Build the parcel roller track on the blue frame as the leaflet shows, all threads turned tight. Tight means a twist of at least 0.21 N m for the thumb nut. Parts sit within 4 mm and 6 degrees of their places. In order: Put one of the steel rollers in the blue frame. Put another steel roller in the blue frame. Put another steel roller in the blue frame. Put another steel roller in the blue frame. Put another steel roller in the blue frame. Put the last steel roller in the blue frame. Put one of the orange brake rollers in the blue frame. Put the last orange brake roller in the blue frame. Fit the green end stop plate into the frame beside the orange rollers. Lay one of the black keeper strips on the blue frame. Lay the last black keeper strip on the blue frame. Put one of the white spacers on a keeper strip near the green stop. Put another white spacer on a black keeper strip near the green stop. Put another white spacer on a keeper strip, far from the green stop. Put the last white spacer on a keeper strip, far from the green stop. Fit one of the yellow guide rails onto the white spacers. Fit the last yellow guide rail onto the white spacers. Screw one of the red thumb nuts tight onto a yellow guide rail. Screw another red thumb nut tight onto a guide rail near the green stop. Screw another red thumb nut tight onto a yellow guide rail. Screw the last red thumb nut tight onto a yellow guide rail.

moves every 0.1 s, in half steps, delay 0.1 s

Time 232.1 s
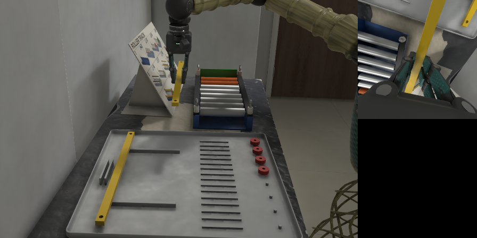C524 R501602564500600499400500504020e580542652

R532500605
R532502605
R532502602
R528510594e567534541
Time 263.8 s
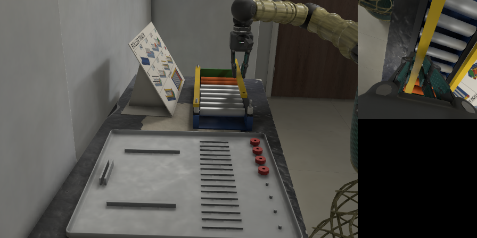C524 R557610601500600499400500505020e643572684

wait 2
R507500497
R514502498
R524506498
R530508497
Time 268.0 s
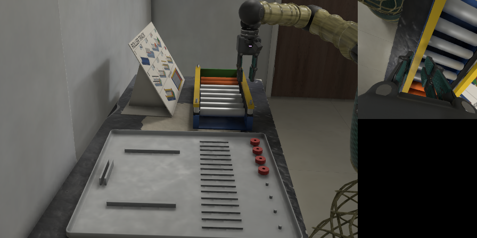C524 R563611597500600499400500496030e644573684

R495494398501444498500e400436474
R495498395500442500500e396444469
R496500396499444502500e398444460
R496502396499444502500
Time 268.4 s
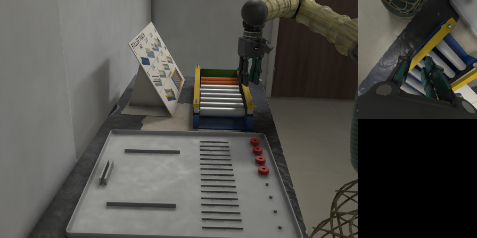C524 R563609575501600501410501457030e623559679

R495500395498442499500
R493500394498442499500
R495502395497444500500e396458432
R496506396497444500500e396468425
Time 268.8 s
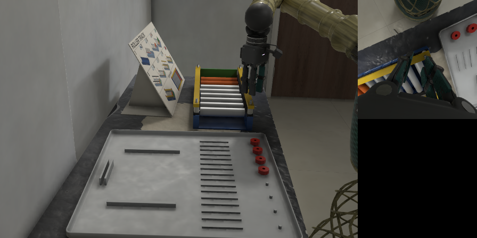C524 R562609553500600501436501423030e600545666

R495512398498444499500e398470419
R496522400500446500500e401480418
R495536408499450502500e410494420
R496548423497458500500e423508429
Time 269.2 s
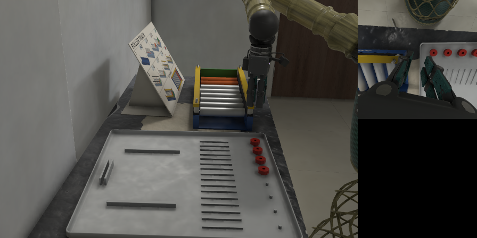C524 R561612531500600501473501404030e577538648

R497558446497470500500e442522448
R498558469497482500500e462526470
R498550486e478528486
R501536496
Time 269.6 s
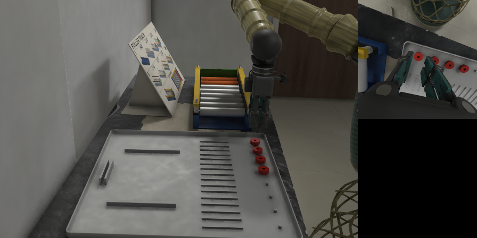C524 R561624518500600501496501400030e564541636

R501522498
R500510500
hold
hold
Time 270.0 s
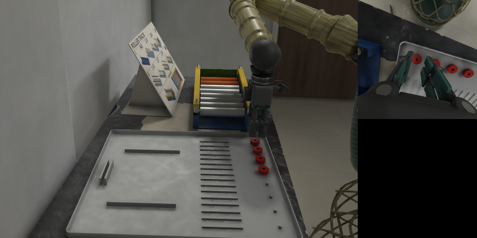C524 R561629518500600500497500400030e562544635

hold
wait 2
R500506500500500500512
R500516500
R500530500
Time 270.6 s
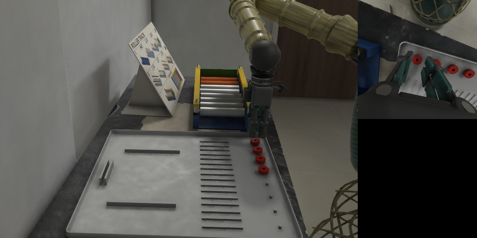C524 R561630518500600500497500400039e562544635

R500538500e491522496
R501532498e491522496
R500520500e496512499
R500508500e498504499
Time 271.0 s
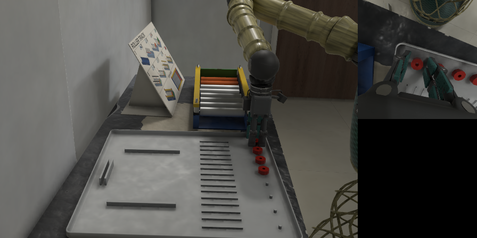C524 R561637518500600500497500400042e560548634

Re498506499
hold
hold
R501500498500500500460
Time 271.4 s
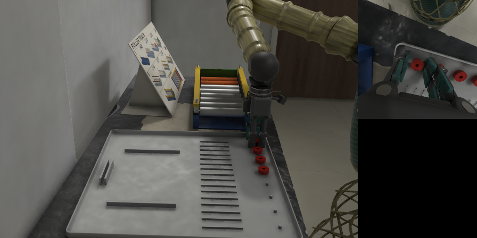C524 R561638518500600500497500400042e560549634

R501500498500500500460
R500500500500500500461
hold
R500498500
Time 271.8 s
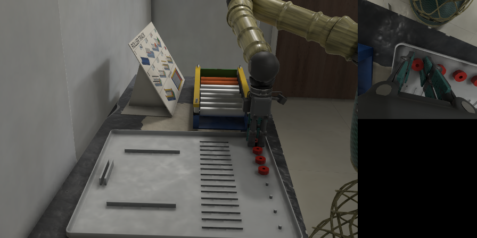C524 R561638518500600500497500400025e560549634

R500492500
R500480500
R500458500
R500436503e520466510
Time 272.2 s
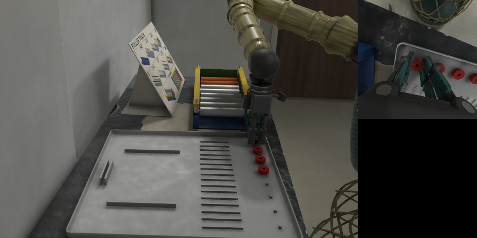C524 R561635518500600500497500400025e560548635

R495416516e537462527
R493408534e551466539
R487414555501502498500e563478556
R481426570501504498500e573490566
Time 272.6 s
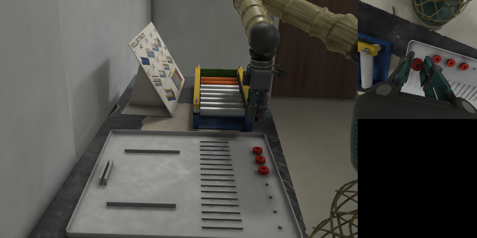C524 R560616523499600500497500400025e568540641

R478440585501504498500e581506572
R476452594502504501500e586516572
R475464598502504501500e585524567
R473472602501504498500e583532563
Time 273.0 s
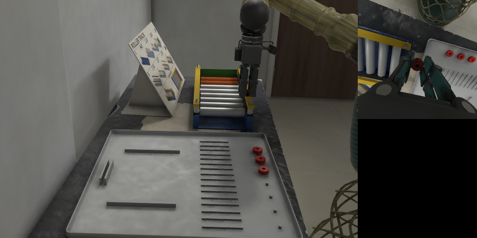C524 R554604542499600499494499400025e586541656

R472482603501506498500e580536556
R472486603e577538551
R474490604503504500500e575540547
R472496606503506500500e571540539
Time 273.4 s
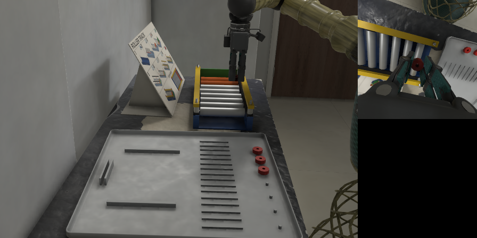C524 R548600564500600499490499400025e604549669

R471500605
R471500605502504501500
R472500606502506501500
R474500604503506500500
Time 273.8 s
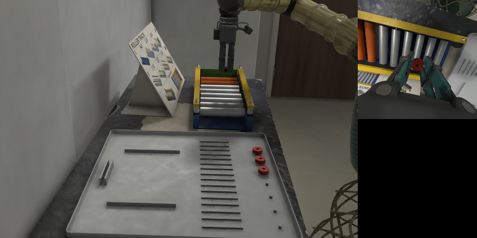C524 R542599587500600499487499401025e619557677

R472500606503504500500
R471502605503504500500
R472502606502506501500
R472500606
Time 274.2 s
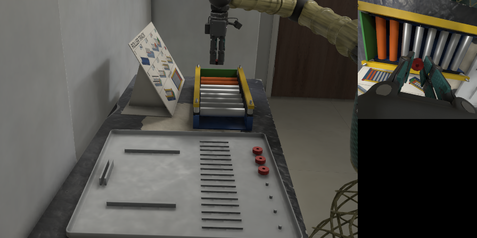C524 R536599610500600499483499401025e629563681

R472500606503504500500
R472500606503506500500
R472502603
R473504602502504501500
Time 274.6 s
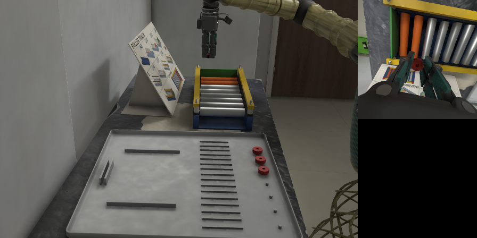C524 R529599633500600499480499402025e636567683

R477514592503506500500
R480522579
R485532551
R492538524
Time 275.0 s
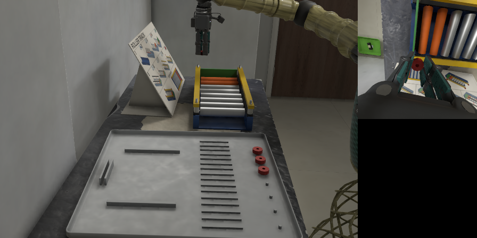C524 R524602652501600499477499403025e638569683

R497530508
R500514500
R501504496
R501500496
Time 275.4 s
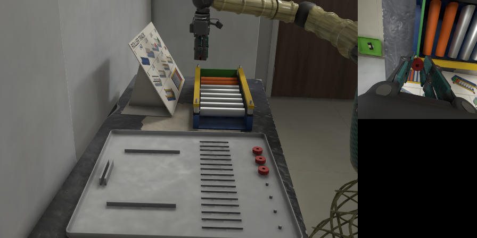C524 R524608654500600500477500403025e638570683

hold
hold
hold
hold
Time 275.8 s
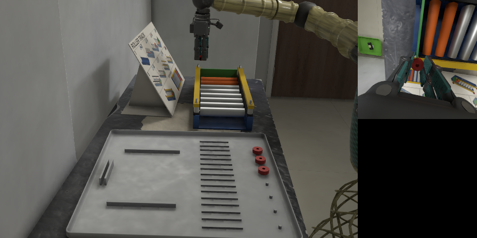C524 R524608654500600500477500403025e638570683

hold
hold
hold
hold
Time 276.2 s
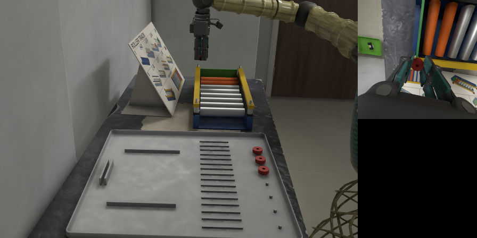C524 R524608654500600500477500403025e639570683

R500498500
hold
hold
hold
hold
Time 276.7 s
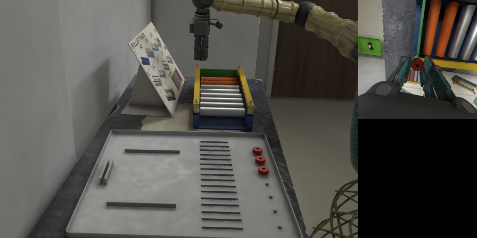C524 R524608654500600500477500403025e639570684

hold
hold
hold
hold
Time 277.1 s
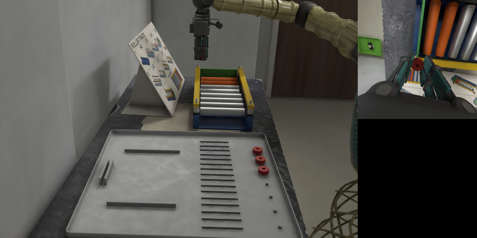C524 R524608654500600500477500403025e639570684

hold
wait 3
R501498496
R501496496
hold
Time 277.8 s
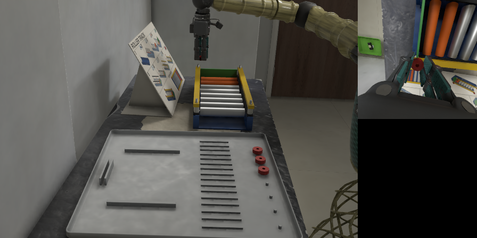C524 R524608654500600500477500403025e639570684

R500498497
hold
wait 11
R494506501
R490514503
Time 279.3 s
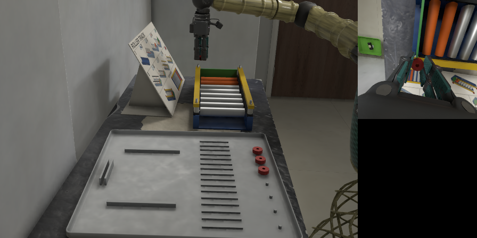C524 R523608654500600500477500403025e638570683

R488520503
R489520502
R494520501
R498518499
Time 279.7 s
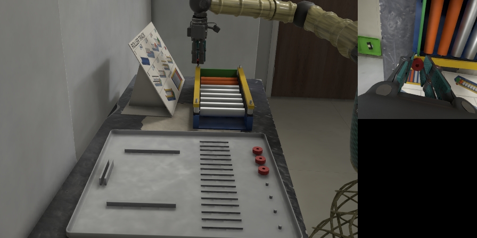C524 R521613654501600500477500403025e637570683

R501516498
R500510500
R501504498
hold
R501504498498502499500
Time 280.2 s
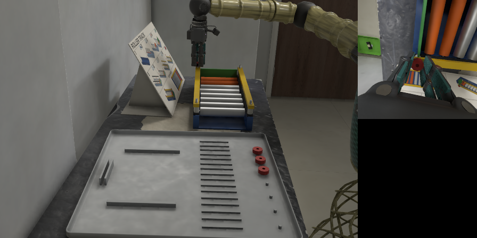C524 R521615655500600500477500403025e637570683

hold
hold
R501504498500542500500
R501504498500584500500e499508502
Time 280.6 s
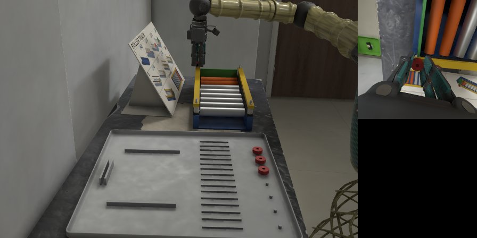C524 R521615655500600500472500404025e637570683

R501504498500598500500
R501504498500600500500
R501504498500602500500
R501504498500602500500
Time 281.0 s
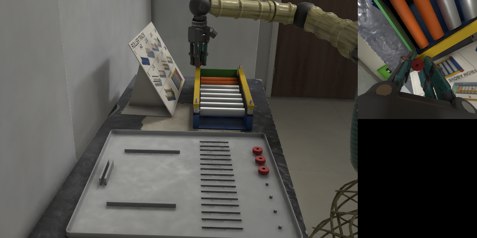C524 R521615654500600500415500447025e637571683

R501504498500600500500
R501504498500602500500
R501504498500602500500
R501504498500600500500
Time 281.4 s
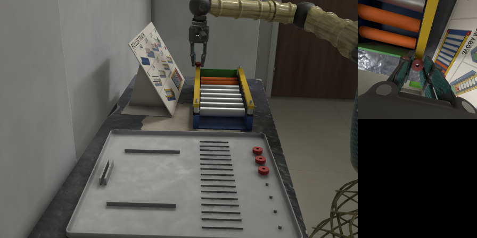C524 R521615655500600499402500521025e637571683

R501504498500600500500
R501504498500602500500
R501504498501604498500
R501504498501602498500
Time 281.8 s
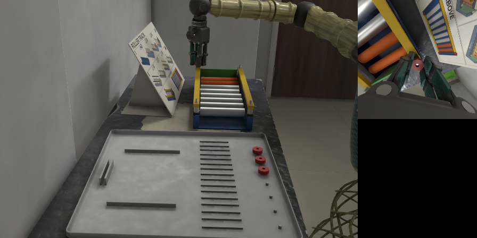C524 R521615655500600499443501582025e637570683

R501504498500602500500
R501504498500602500500e499508502
R501504498501602498500
R501504498501602498500
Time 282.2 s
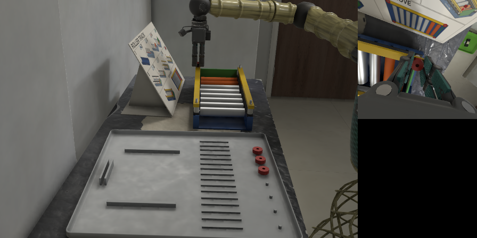C524 R521615655500600499516501599025e637571683

R501504498501600498500
R501504498501602498500
R501504498501602498500
R501504498501600498500
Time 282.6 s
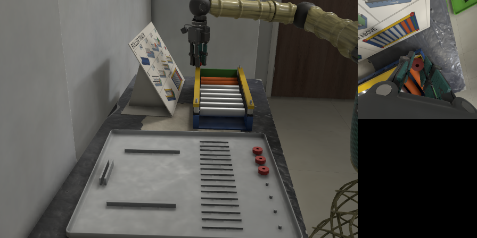C524 R521615655500600499580501560025e637571683

R501504498501600498500
R501502498501602498500
R501502498501602498500
R501502498501602498500
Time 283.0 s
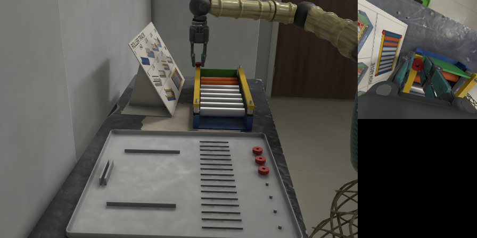C524 R521615655500600499599500489025e637570683

R501502498501602498500
R501502498500602500500
R501502498500582500500
R501502498501542498500
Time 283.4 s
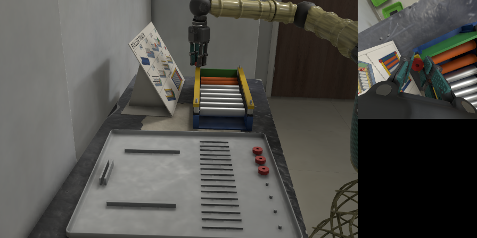C524 R521615655500600499565500424025e637570683

hold
R501502498500502500500
hold
R501502498500500500513
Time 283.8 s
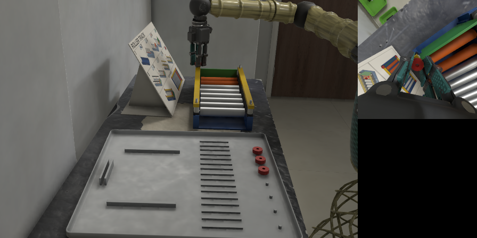C524 R521615655500600500557500418025e637570683

hold
hold
hold
R500498497500482500500e497506500
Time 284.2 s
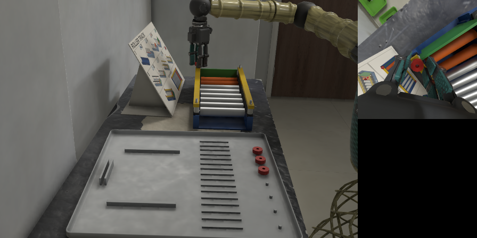C524 R521616655500600500557500418038e637570683

R500498497500442500500
R501500498500410500500
R501496498500400500500
R501498498500398500500
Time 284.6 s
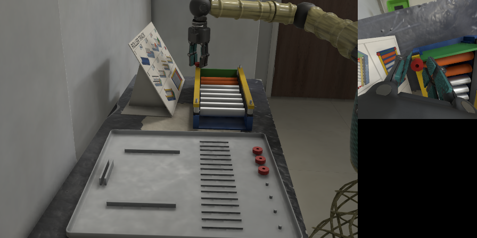C524 R521616655500600499589500454038e637571683

R498500499500400500500
R498500499500400500500
R501498498500398500500
R501498498500398500500
